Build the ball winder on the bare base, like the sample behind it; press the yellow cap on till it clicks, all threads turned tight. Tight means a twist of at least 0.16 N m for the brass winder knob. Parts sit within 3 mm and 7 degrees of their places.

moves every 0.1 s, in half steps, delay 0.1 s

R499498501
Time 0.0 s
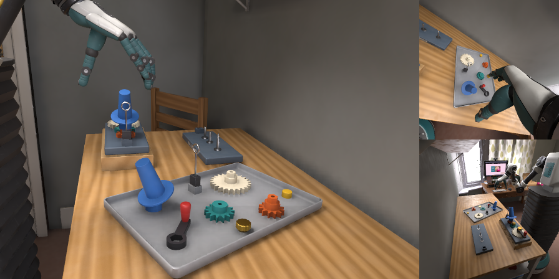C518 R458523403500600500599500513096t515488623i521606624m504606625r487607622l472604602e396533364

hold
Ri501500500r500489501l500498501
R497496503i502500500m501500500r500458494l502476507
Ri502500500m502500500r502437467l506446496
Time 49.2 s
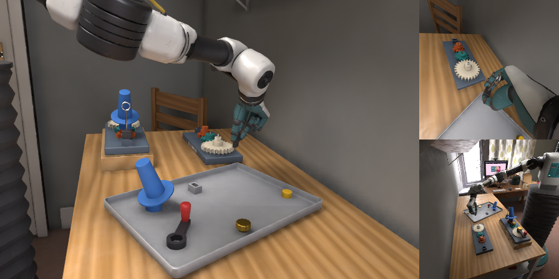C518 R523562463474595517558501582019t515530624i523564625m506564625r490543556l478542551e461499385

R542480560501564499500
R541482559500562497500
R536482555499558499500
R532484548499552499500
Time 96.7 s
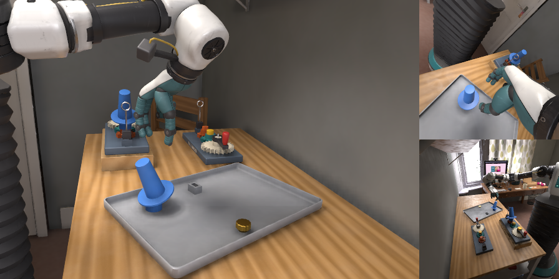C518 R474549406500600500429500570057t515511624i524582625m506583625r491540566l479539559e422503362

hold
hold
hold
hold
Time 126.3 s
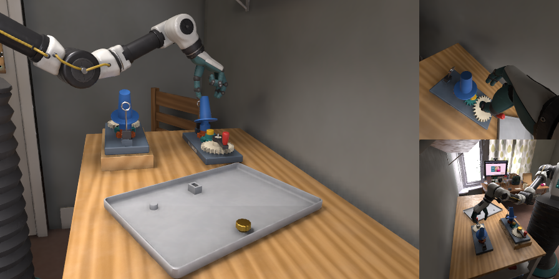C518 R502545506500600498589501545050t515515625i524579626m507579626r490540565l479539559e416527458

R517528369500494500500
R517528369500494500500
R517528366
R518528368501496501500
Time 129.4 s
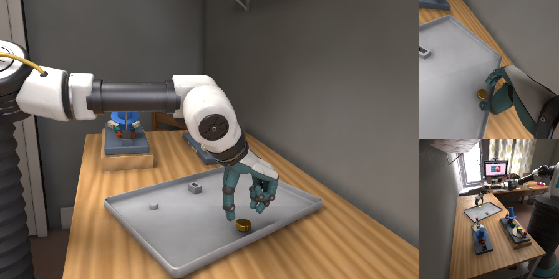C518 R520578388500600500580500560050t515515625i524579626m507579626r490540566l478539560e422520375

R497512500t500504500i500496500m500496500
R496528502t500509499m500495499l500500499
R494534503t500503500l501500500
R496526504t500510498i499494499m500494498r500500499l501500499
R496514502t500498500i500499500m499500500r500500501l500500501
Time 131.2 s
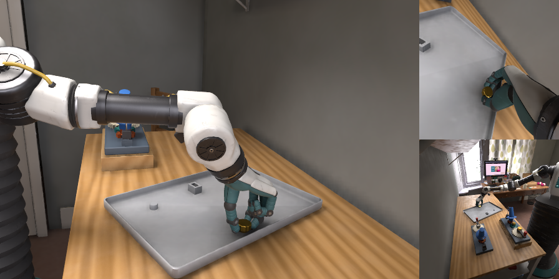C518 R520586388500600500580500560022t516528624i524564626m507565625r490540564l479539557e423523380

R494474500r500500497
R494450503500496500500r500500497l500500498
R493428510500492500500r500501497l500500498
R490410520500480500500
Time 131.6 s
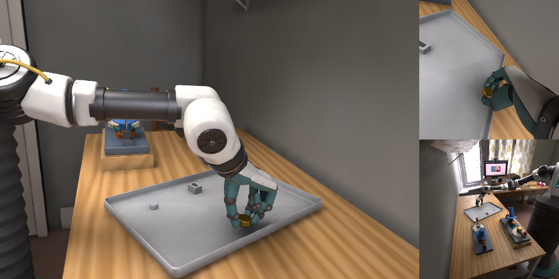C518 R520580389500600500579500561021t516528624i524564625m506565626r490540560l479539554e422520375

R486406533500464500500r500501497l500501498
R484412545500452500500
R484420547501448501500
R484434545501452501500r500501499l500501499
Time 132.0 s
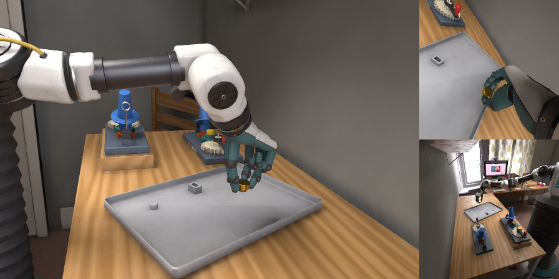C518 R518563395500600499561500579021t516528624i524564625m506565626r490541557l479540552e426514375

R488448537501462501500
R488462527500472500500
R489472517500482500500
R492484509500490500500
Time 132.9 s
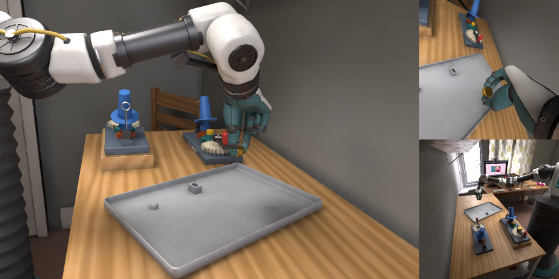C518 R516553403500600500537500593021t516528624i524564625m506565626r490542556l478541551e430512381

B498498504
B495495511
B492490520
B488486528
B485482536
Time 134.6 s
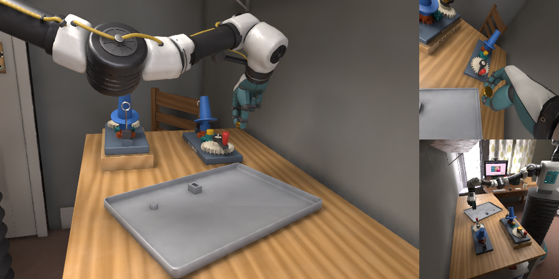C518 R522553460500600500481500598021t515528624i524564625m506565626r490542556l478541551e463512396

B474467566
B475469562
B477472556
B480475550
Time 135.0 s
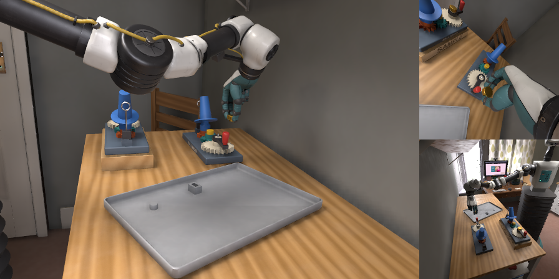C518 R517553478500600500463500593021t515528624i524563625m506565626r489543556l478542551e471512404

B482478544
B485482537
B488486529
B491489522
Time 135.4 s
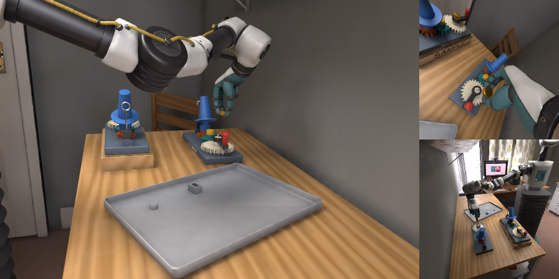C518 R512553489500600500452500588021t515528624i524563625m506565626r489543556l478542551e475512410

B494493513
hold
hold
hold
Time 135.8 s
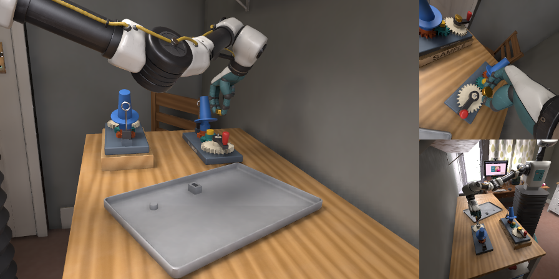C518 R511553492500600500449500586021t515528624i524563625m506565626r489543556l478542551e476512411

hold
hold
R498498496
R497510497
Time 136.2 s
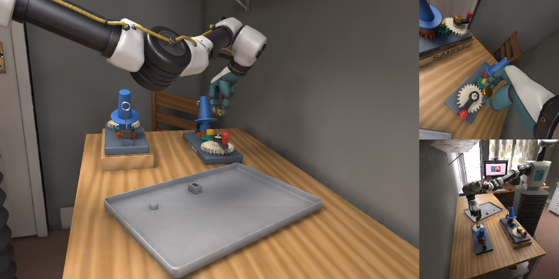C518 R510553492500600500449500586021t515528624i524563625m506565626r489543556l478542551e476512411

R496524496
R496542496
R497552494
R496544496
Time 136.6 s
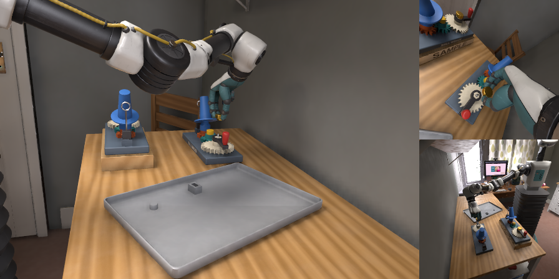C518 R510559492500600500449500586021t515528624i524563625m506565626r489543556l478542551e474514412

R496528496
R497508497
hold
hold
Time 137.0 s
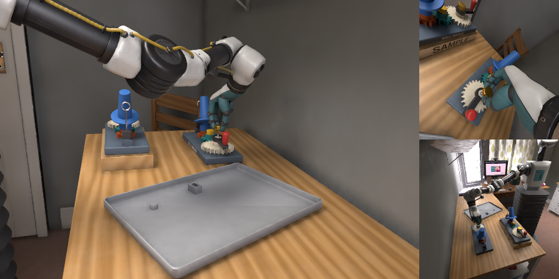C518 R510565492500600500449500586021t515528624i524563625m506565626r489543556l478542551e473516412

hold
hold
R496500496503500497500
R494502497507500495500
R494506495507500495500
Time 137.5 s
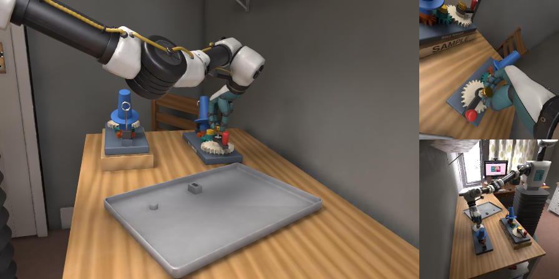C518 R510566492501600502449499586021t515528624i524563625m506565626r489543556l478542551e474517410

R496508496506500497500
R496508496
R496504499
hold
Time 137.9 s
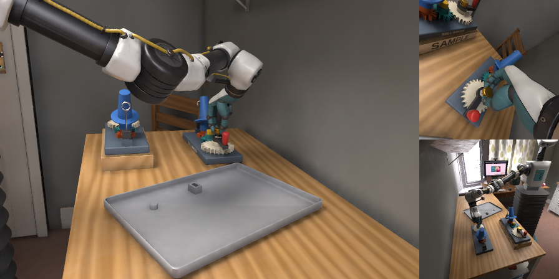C518 R510568492503600504449498586021t515528624i524563625m506564625r489543556l478542551e474517408

hold
hold
R497494497497500500500
R497488497
R496486499497500500500
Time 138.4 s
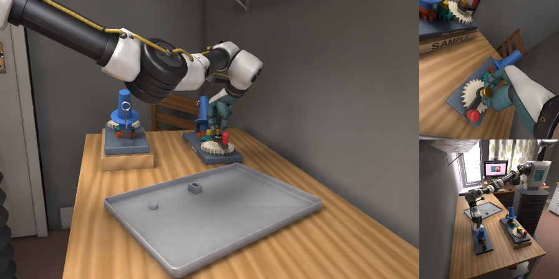C518 R510567492503600503449499586021t515528624i524563625m506564625r489543556l478542551e474517409

Rt502517495i498493498
R497492497
hold
hold
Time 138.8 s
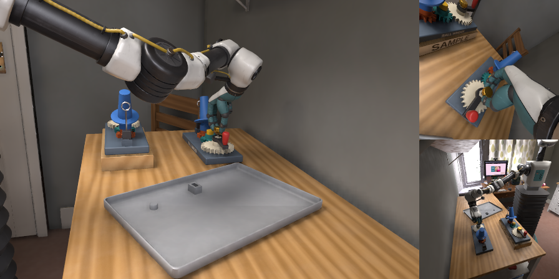C518 R510566492503600502449499586021t516528624i523563625m506564625r489543556l478542551e474517409

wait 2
R496500499
R496506502
R496508502
R497504500
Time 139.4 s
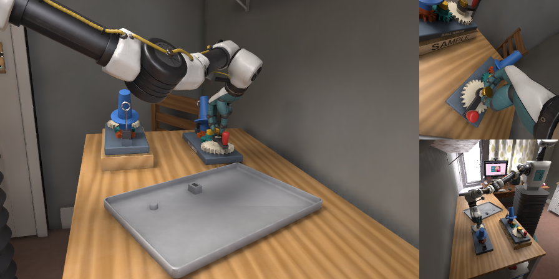C518 R510568493503600502449499586021t516528624i523563625m506564625r489543556l478542551e473518410

R497500497
hold
Rt499517495m500491496
hold
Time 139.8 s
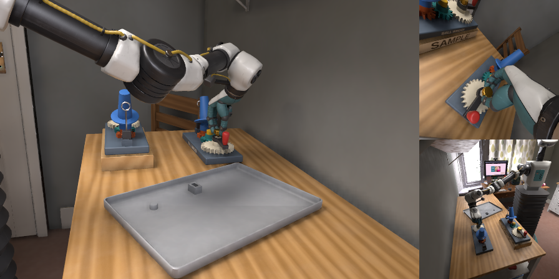C518 R510569493503600502449499586021t516528624i523563625m506564625r489543556l478542551e473518410

hold
hold
R497500497
R497502497500504500500
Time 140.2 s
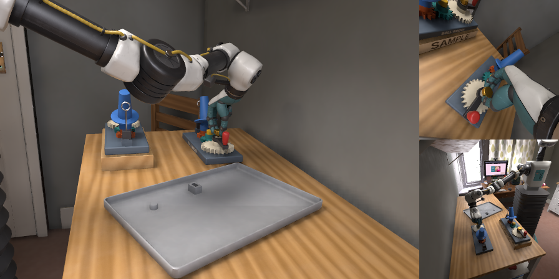C518 R510569493503600502449499586021t515528624i523563625m506564625r489543556l478542551e473518410

R499502499500520500500
R499498499501540499500
R499498499501558499500
R499498499500570500500
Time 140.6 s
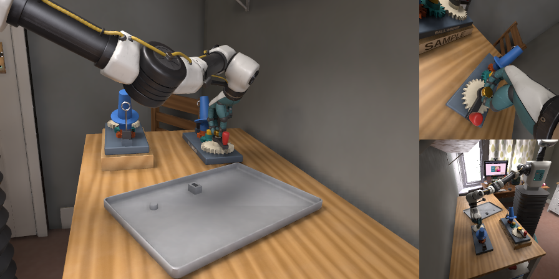C518 R510570493503600502465499594021t515528624i523563625m506564625r489543556l478542551e475520402

R499496499500576500500
R499496501500578500500
R499498501501580499500
R497498500501582499500
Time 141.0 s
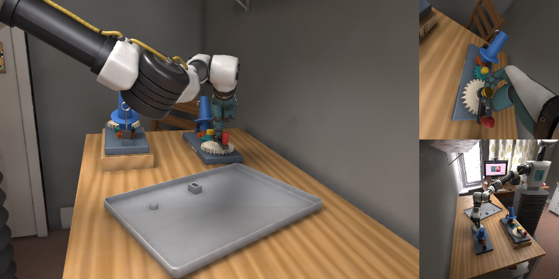C518 R510570493503600500516500599021t514527624i523563625m506564625r489543556l478542551e475524394

R499498499500592500500
R500498500500602500500
R501498499500608500500t502518495i499494499
R501496499500610500500
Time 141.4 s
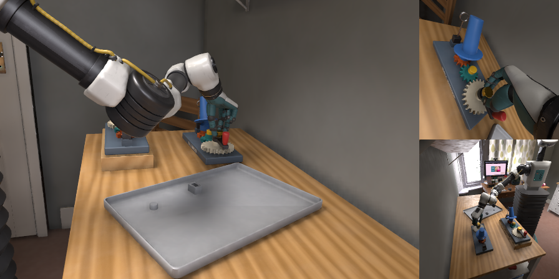C518 R510570493503600499572499569021t514527624i523563625m506564625r489543556l478542551e463535402

R501498499499612499500
R500498497499610499500
R500498497497604500500
R500498497499596501500
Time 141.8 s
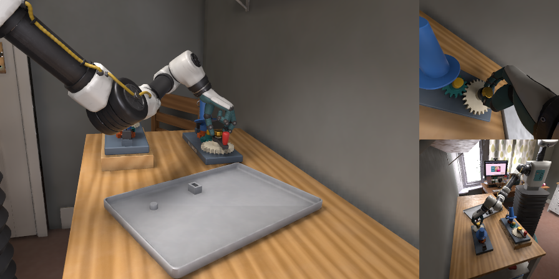C518 R510570493501600498600499500021t514527624i523563625m506564625r489543556l478542551e449534424

R498496496499580499500
R498496496499562499500
R497496497500536500500
hold
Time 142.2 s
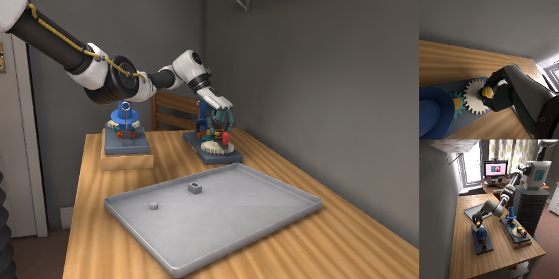C518 R510570493499600497587499451021t514527624i523563625m506564625r489543556l478542551e444523439

R496496496500502500500
Rt503518495i499493498
hold
R497498497500496500500t501511497i499496498m500495498
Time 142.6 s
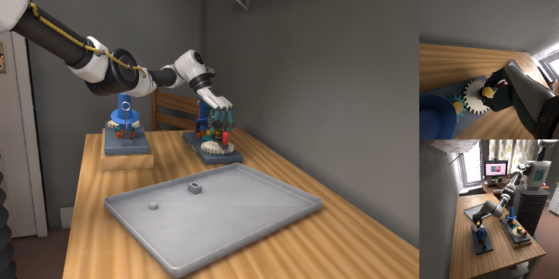C518 R510570493499600497585499448021t515528624i523563626m506564625r489543556l478542551e444522439

R497498497500488500500t500502500i500499500m500499500
R499498499500470500500t499498500i500502500m500502500
R499498499500446500500t499496500i500503500m500503500
R498498496500424500500t499495500i500504500m500504500
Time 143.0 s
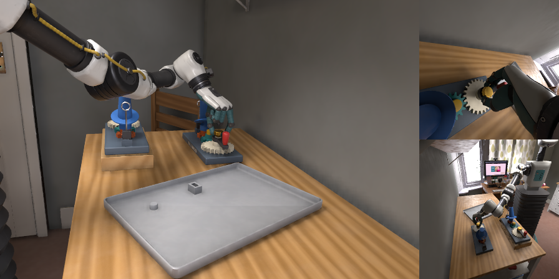C518 R510570493500600496592499461025t515526624i524565626m507566625r489543556l478542551e446529433

R498496496500406500500m500503500
R498494496500394500500t500499500i500504500r500499502l500499501
R497494497501386501500r500498504l501498503
R497494497501382501500r500499503l501498506
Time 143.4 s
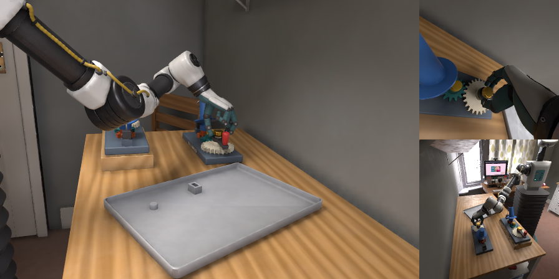C518 R510570493502600496597499526033t514522624i524570626m507570625r490542557l478541552e457537411

R497494500501382501500r500499506l500500504
R497494500501388501500t501501500l500500502
R499494499503400500500r500499505l500500502
R499494499503412500500r500500502
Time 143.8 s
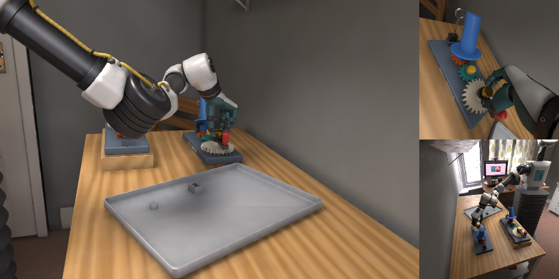C518 R510570493504600498549500587033t515523624i524571626m507570625r490540563l478540556e472528395

R500494497501418501500r500500502
R501494499500422503500l501500501
R503494497501424501500
R500496497500428500500
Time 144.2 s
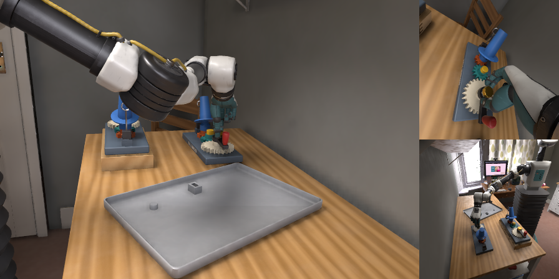C518 R510570493504600500494500600032t515523624i524571626m507570625r490540566l478540558e476521397

R499494499500436500500l500499501
R496496499500448500500
R496494499503468500500
R496496496
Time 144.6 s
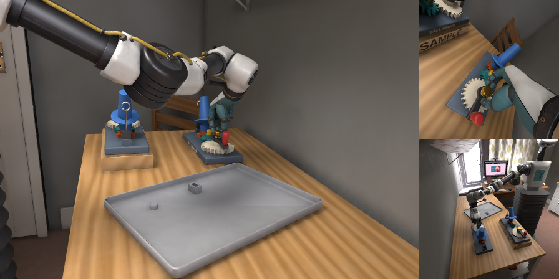C518 R510570493503600502455499589032t515523624i524571626m507570625r490540566l478539559e473519408

Rl501500500
hold
Rt500502500i500497500m500498500
Rt500512500i500487500m500488500
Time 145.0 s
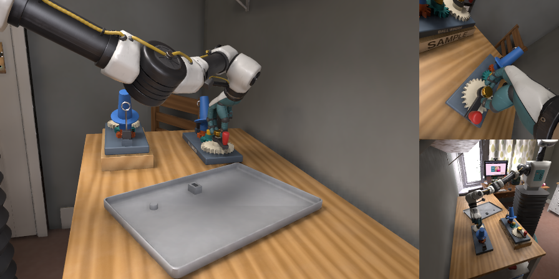C518 R510570492503600503453499588032t515523624i524571626m507570625r490540566l479539559e474518408

hold
Rt500501499i500500499m500501499
Rt501508497i499500498m499501498r500500498l500500499
Rt502515495i498496497m499497497r500500497l500500497
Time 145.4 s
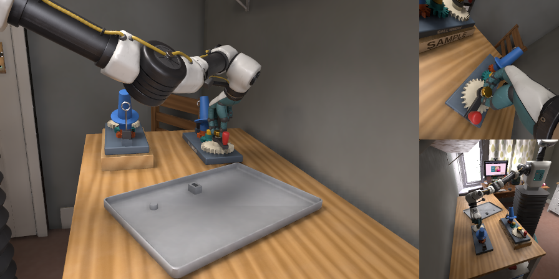C518 R510570493503600503453499588025t515526625i524565626m507565626r490540566l479539559e473519408

Rt502516495i499494498m500494497l501500497
R499494499500514500500t501516496i499491498m500492498r500500497l501501497
R499494499499534499500r500500497
R497494497499554499500l500500498
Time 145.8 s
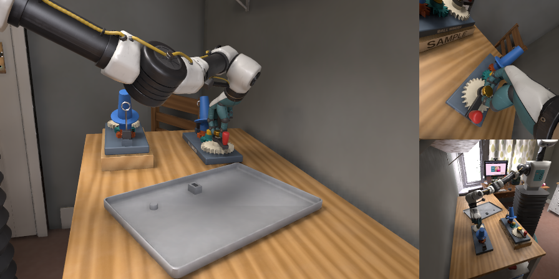C518 R510570492503600502459499591022t515528624i524565625m506565625r490540562l479540556e474519405

R497496497500566500500r500500497l500500498
R497496497501574501500t502516495l500501498
R497496497503576500500
R496496499501578499500m500493497r500501498l500501498
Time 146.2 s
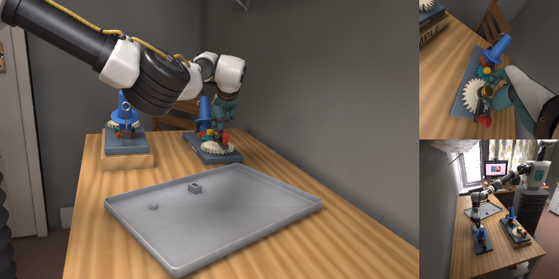C518 R510570492504600500503499600022t515528624i524565625m506565625r490540559l478540553e476522394

R496496499500580500500
R499496499500590500500
R499496499500602500500r500501499l500501499
R499494499500610500500
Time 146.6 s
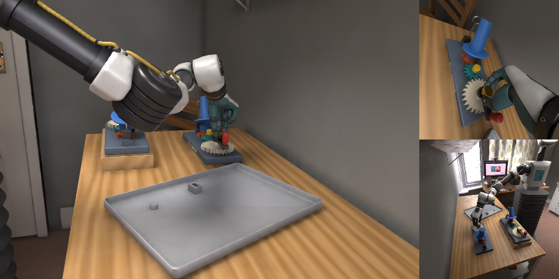C518 R510570492503600499558499582022t515528624i524565625m507565625r490541557l478541551e468532397

R499496499500612500500
R499496499499610499500r500501499
R499494499499608499500
R499494499497604500500
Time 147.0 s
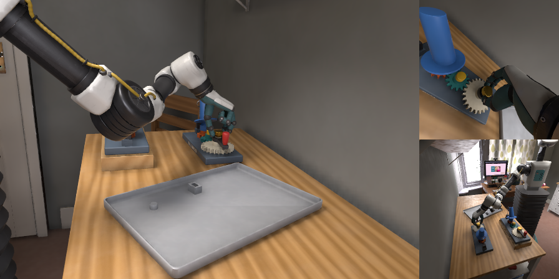C518 R510570492501600497598499519022t515528624i524565625m507564625r490542556l478542551e452537418

R500494497499596499500
R498494496499582499500
R498494496499566499500
R498494496500542500500
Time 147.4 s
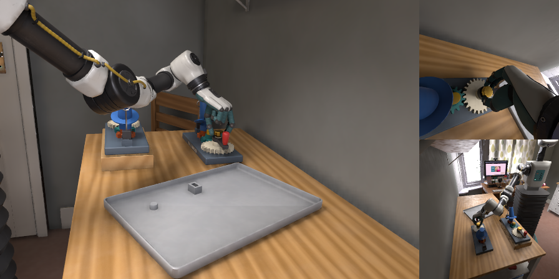C518 R510570492499600496591499458022t515528624i524564625m507564625r490542556l478542551e445525436

hold
R497494494
hold
hold
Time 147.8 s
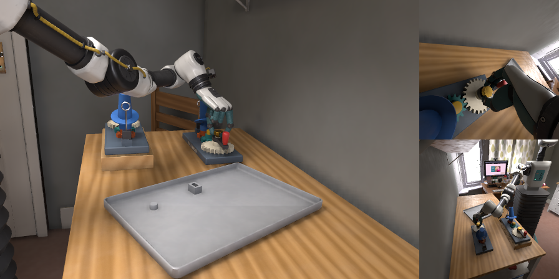C518 R510570492499600497585499447022t515528624i524565625m507564625r490542556l478542551e444523439

R497494497500490500500t502512497i499495498m499496498
R498494496500476500500t501504500i500498500m500499500
R498496496500454500500t500499500i500501500m500501500
R498496496500432500500t499497500i500503500m501504500
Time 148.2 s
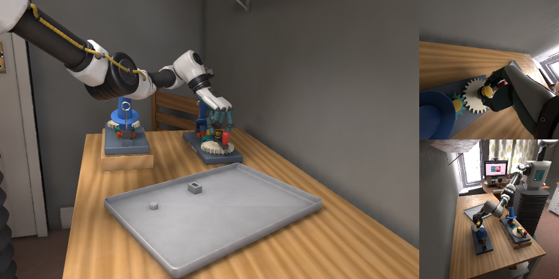C518 R510570492499600496590499456024t516527624i524566626m506564625r490542556l478542551e446528433

R499496499500410500500t499496500i500504500m500505500
R499496499500396500500t499497500m500503500
R499496499500388500500t500499500i500502500m500502500r500499502l500499501
R497496497501386501500r500499504l500498504
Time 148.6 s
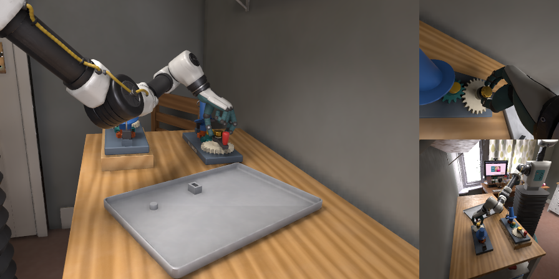C518 R510570492502600496598499518031t515523624i524569626m507569625r490542556l478542551e455537413

R497496497501384501500l501497504
R496496499501384501500m500501500r500499506l501499505
R497494500501396501500
R499494499501408501500r500499505l500500503
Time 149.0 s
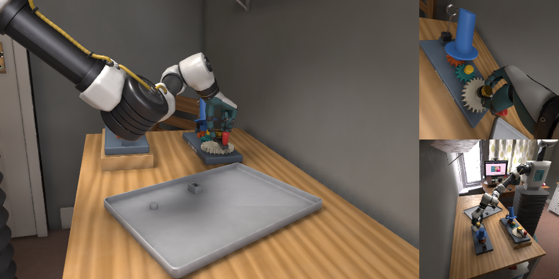C518 R510570492504600498556499583032t515523624i524570626m507570625r490541562l479539556e471529395

R499494499501416501500r500500502
R501496499501420501500r500500502l500500502
R501496499500424503500
R501496499500428503500
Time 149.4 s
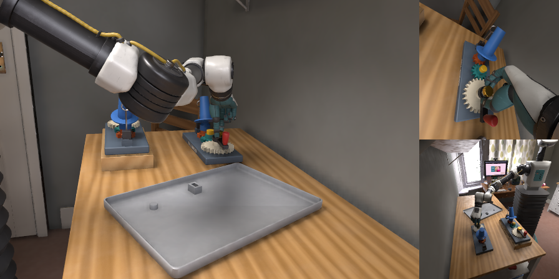C518 R510570492504600500501500600032t515523624i524570626m507570625r490540566l478539559e476521395

R499494499501434501500
R496494499503444500500
R496496499500466500500
R497496497500486500500
